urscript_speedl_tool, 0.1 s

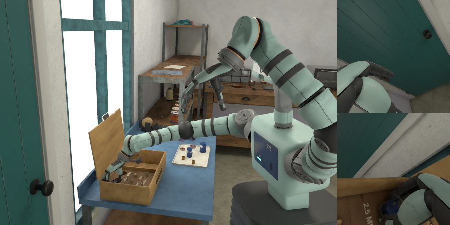R -230 694 1190, 0 100 0, -90 0 -43, 20, tips 13 21 104, 17 54 105, 4 54 105. L 91 190 694, 0 100 0, 98 0 19, 81, tips 13 10 103, 18 -89 104, 3 -90 105. Base. Camera 758, 1 28 96, 100 -3 0

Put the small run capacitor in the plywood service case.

speedl(in_tool([0.000, 0.000, 0.000, 0.00, 0.00, 0.00]), a=5) # right
rq_move(237) # right
set_thumb([-0.014, -0.123, 0.032]) # right
set_index([0.011, 0.060, 0.014]) # right
set_middle([0.003, 0.044, 0.014]) # right
speedl(in_tool([0.000, 0.000, 0.000, 0.00, 0.00, 0.00]), a=5) # left
rq_move(0) # left
set_thumb([0.000, 0.000, 0.000]) # left
set_index([0.000, 0.000, 0.000]) # left
set_middle([0.000, 0.000, 0.000]) # left
set_base([0.000, 0.000, 0.00])
